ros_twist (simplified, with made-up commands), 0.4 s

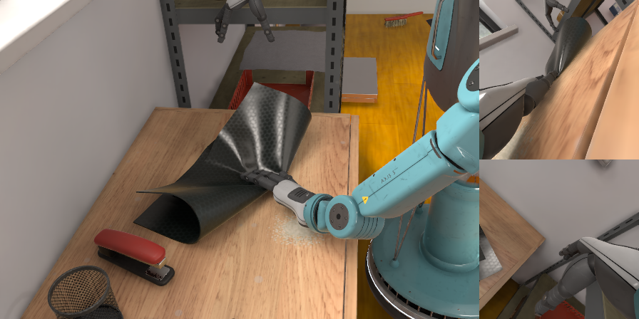R 565 41 962, 0 0 -100, 100 0 0, 96, tips 15 -12 123, 21 106 124, 4 106 125. L 442 411 750, 35 -26 -90, -72 54 -44, 29, tips 56 -104 74, 27 -143 97, 4 -153 102. Camera 333 1090 1411, 20 -78 -60, -98 -20 -8

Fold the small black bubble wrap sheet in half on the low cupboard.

right_twist: {linear: {x: 0.000, y: 0.000, z: 0.000}, angular: {x: 0.00, y: 0.00, z: 0.00}}
right_gripper: {position: 0.096}
right_thumb: {thumb_x: 0.000, thumb_y: 0.000, thumb_z: 0.000}
right_index: {index_x: 0.000, index_y: 0.000, index_z: 0.000}
right_middle: {middle_x: 0.000, middle_y: 0.000, middle_z: 0.000}
left_twist: {linear: {x: 0.000, y: 0.000, z: 0.000}, angular: {x: 0.00, y: 0.00, z: 0.00}}
left_gripper: {position: 0.026}
left_thumb: {thumb_x: 0.000, thumb_y: 0.000, thumb_z: 0.000}
left_index: {index_x: 0.000, index_y: 0.000, index_z: 0.000}
left_middle: {middle_x: 0.000, middle_y: 0.000, middle_z: 0.000}
